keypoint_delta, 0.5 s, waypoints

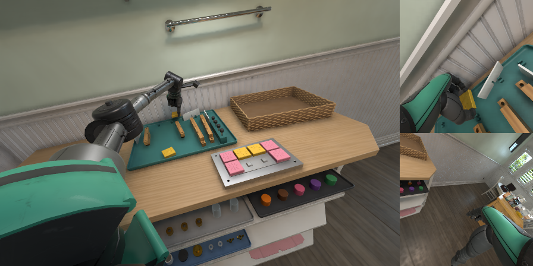R 507 104 -118, 0 100 0, 74 0 67, 96, tips 15 -12 123, 21 106 124, 4 106 125, -13 107 122, -28 104 102. L -168 327 758, -15 99 -1, 20 2 -98, 27, tips 15 -18 124, 15 -76 125, 6 -45 63, -10 -41 57, -21 -41 51. Base. Head 48 25. Camera 398, -8 54 84, 99 14 0

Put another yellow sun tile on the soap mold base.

R500500500 L500485500497500516503501485t501482497i502517497m500500500r500500500l500500500 B500500500 E500500
